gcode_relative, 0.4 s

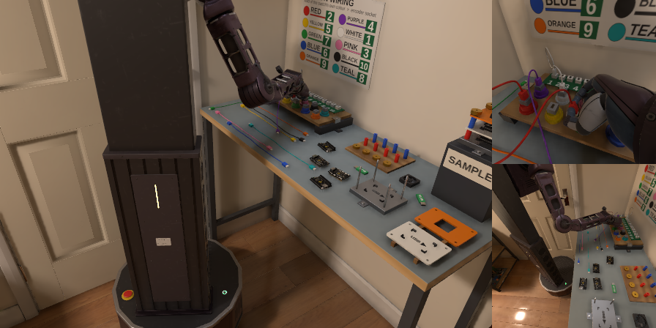R 370 -475 877, 57 24 -79, 46 -88 6, 2, tips 16 28 91, 15 48 91, 6 37 53, -8 36 47, -18 35 43. Base. Camera -1053 -221 1446, 85 -4 -53, -4 -100 1

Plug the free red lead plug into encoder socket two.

G91 G1 X-3.5 Y-1.8 Z-1.7 A0.0 B0.0 C0.0 S0.2
